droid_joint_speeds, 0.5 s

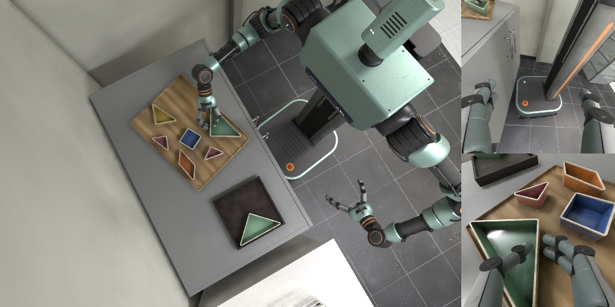R joints -11 30 97 71 -64 27, 443 -248 33, 35 62 -70, 83 -55 -8, 15, tips 0 -16 145, 12 16 146, -12 16 146. L joints -43 60 95 117 -76 -30, 165 328 49, -21 -82 -53, -98 16 14, 126, tips 0 75 145, 12 -74 147, -12 -74 147. Torso joints 779. Base. Camera 593 93 1393, -10 -13 -99, -80 61 0

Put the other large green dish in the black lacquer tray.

[0.00, -0.01, -0.01, 0.00, 0.00, -0.01, 1.00, 0.000, 0.009, 0.000, 0.000, -0.012, 0.000, 0.000, -0.013, 0.000, 0.00, 0.00, 0.00, 0.00, 0.00, 0.00, 0.00, 0.000, 0.000, 0.000, 0.000, 0.000, 0.000, 0.000, 0.000, 0.000, 0.000, 0.000, 0.000, 0.000]
